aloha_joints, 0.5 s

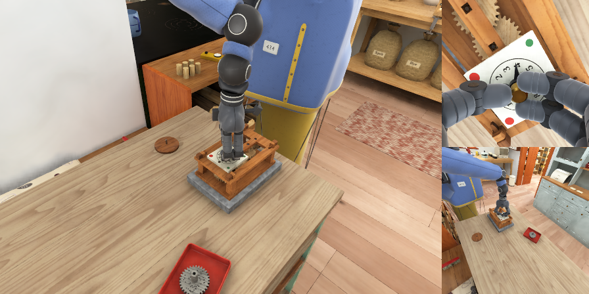R joints 120 18 -110 114 -70 21 146, 646 25 129, 1 0 -100, 78 63 1, 3, tips 0 -15 158, 15 11 160, -15 11 160. Torso joints 563. Base. Camera 1211 290 687, -67 -34 -65, -48 87 4
[2.093, 0.321, -1.918, 1.996, -1.214, 0.368, 2.547, 0.02, 0.000, -0.015, 0.158, 0.015, 0.011, 0.160, -0.015, 0.011, 0.160, 0.563, 0.000, 0.000, 0.000]

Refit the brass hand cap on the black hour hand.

[2.095, 0.322, -1.916, 1.995, -1.218, 0.372, 2.546, 0.15, 0.000, -0.025, 0.159, 0.015, 0.023, 0.160, -0.015, 0.023, 0.160, 0.563, 0.000, 0.000, 0.000]
